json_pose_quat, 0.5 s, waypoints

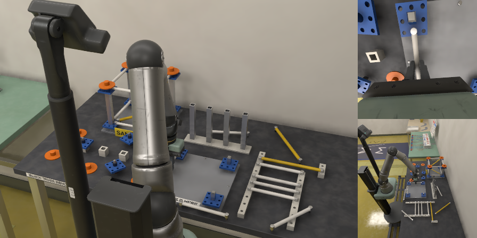R 418 121 38, 1 0 -100, 0 -100 0, 13. Base. Camera -717 -370 1032, 78 31 -54, 35 -93 -2
{"arm": {"position": [0.418, 0.121, 0.038], "rotation": [0.001, 1.000, 0.000, 0.004], "gripper": 0.013}, "base": [0.000, 0.000, 0.000]}

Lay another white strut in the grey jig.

{"arm": {"position": [0.418, 0.121, 0.049], "gripper": 0.024}}
